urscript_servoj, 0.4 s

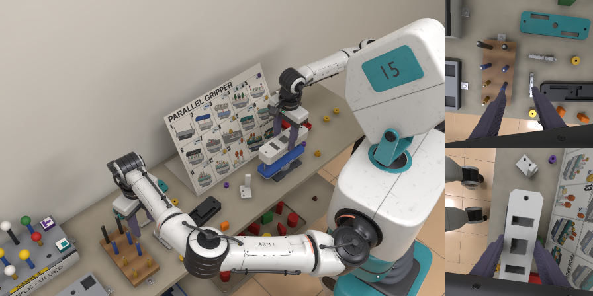R joints 99 37 -90 108 -81 93 -9, 422 -136 980, -1 0 -100, 98 -18 -1, 55. L joints 107 47 -110 66 104 -88 20, 561 389 983, 0 0 -100, 7 -100 1, 52. Torso joints 359. Base. Camera -45 795 2070, 42 -53 -74, -79 -62 0
servoj([1.7199, 0.6482, -1.5765, 1.8765, -1.4221, 1.6161, -0.1534]) # right
rq_move(144) # right
servoj([1.8717, 0.8238, -1.9129, 1.1446, 1.8079, -1.5443, 0.3498]) # left
rq_move(152) # left
set_torso([0.359])
set_base([0.000, 0.000, 0.0000])

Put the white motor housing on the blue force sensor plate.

servoj([1.6583, 0.6529, -1.6458, 1.8948, -1.5021, 1.5277, -0.1483]) # right
rq_move(164) # right
servoj([1.8731, 0.8244, -1.9127, 1.1451, 1.8080, -1.5456, 0.3497]) # left
set_base([0.000, 0.000, -0.0001])
